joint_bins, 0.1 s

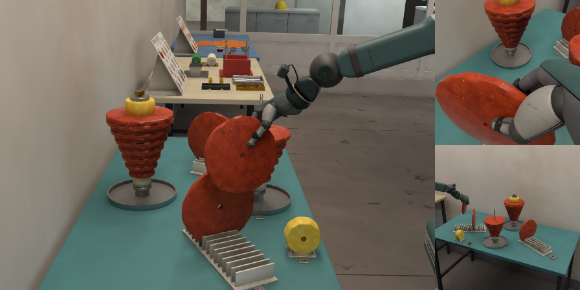R joints -82 14 99 25 66, 108 616 302, -49 43 -76, 81 54 -22, 8, tips 16 36 124, 22 58 125, 5 59 125. Torso joints 474. Base. Camera -1013 484 665, 93 17 -31, 19 -98 2

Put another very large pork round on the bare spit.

132 129 120 142 144 0 128 128 128 128 128 128 128 128 128 128 128 128 128
